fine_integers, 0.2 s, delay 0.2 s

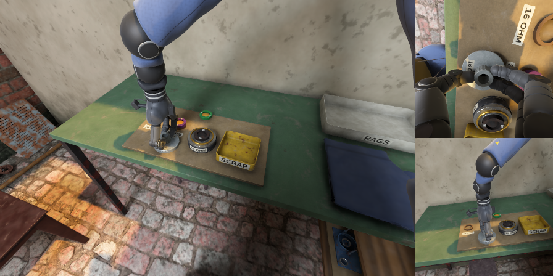R 591 144 36, 2 1 -100, 97 -22 1, 25, tips 0 -26 158, 15 21 160, -15 21 160. Camera 136 -3 492, 71 -1 -71, -1 -100 0
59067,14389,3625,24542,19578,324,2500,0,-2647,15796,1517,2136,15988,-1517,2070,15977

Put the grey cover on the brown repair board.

59113,14182,5110,24609,19544,285,3654,0,-3427,15935,1517,2943,16013,-1517,2949,15997
